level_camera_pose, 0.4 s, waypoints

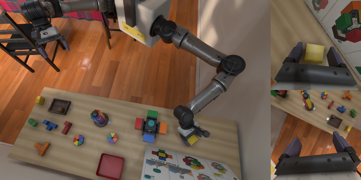R -399 516 461, 18 85 -49, -92 -4 -40, 94. L 267 816 98, 38 74 -56, -83 0 -56, 74. Base. Camera 864, -4 90 43, 100 5 0
R400629365518585451408496460094 L567704275538574444417500444074 B500500500

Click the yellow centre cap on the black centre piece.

L567709275538573444417500444046
